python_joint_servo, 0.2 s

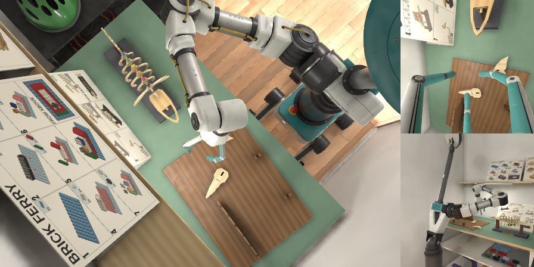R joints 136 55 -89 117 -85 95 89, 557 -182 166, 36 -2 -93, -83 46 -32, 66, tips 0 -39 199, 34 20 200, -34 19 199. Torso joints 130. Base. Camera 624 -103 1468, -8 -9 -99, -73 68 0
arm.servo_j([2.369, 0.965, -1.549, 2.043, -1.476, 1.661, 1.558])
arm.gripper.move(0.066)
arm.move_thumb(0.000, -0.039, 0.199)
arm.move_index(0.034, 0.020, 0.200)
arm.move_middle(-0.034, 0.019, 0.199)
torso.move(0.130)
base.move(0.000, 0.000, 0.000)

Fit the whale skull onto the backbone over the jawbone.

arm.servo_j([2.291, 0.749, -1.577, 1.900, -1.404, 1.662, 1.590])
arm.move_middle(-0.034, 0.020, 0.199)
